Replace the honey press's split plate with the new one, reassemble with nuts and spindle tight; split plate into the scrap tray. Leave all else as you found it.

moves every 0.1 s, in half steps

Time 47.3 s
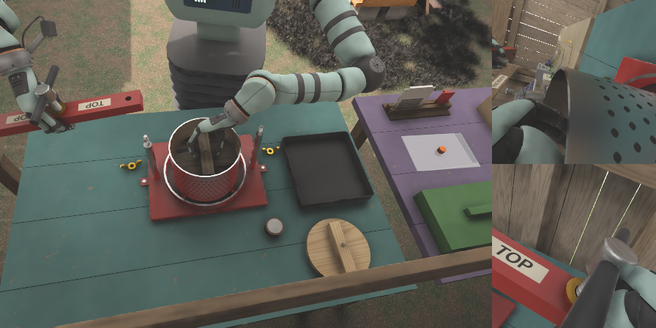C558 R424632348541591505512500401008t514528601i519552603m504545603e369613432 L492668358489589455597519514035t513485605i518437606m504437606e589633402

Lt500496500i500506500m500506500
Lt500495500i500506500m500506500
Lt500495500i500501500m500501500
Lt500499499i500502499m500501499
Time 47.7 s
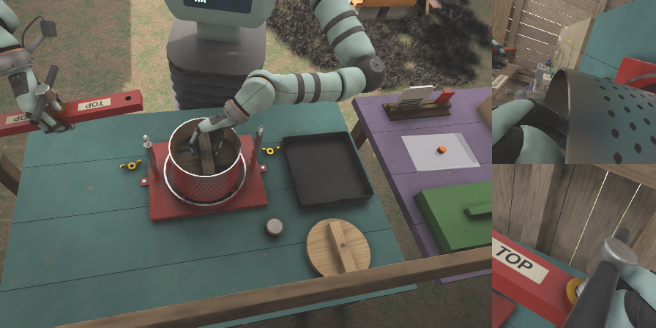C558 R424632348541591505512500401008t514528601i519552603m504545603e369613432 L492668358489589455597519514026t513481605i518443605m504442606e589633402

Lt501490497i499507498m500504498
Lt501482494i499513496m500508497
Lt502475492i499516495m500509497
L503488505m500509497
L503474505t502477493
L502458503
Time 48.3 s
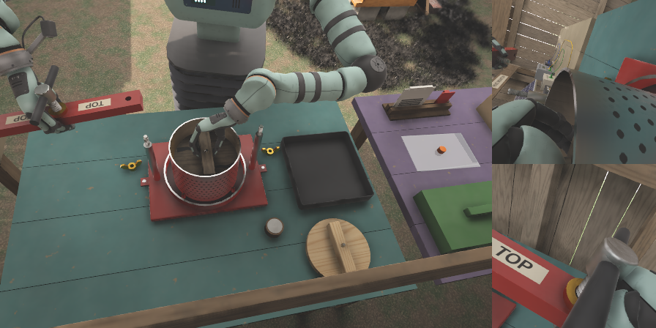C558 R424632348541591505512500401008t514528601i519552603m504545603e369613432 L492666358489589456597519514023t513480604i518444605m504443605e589632402

L502442503
L503434505
L503432505
L502432503
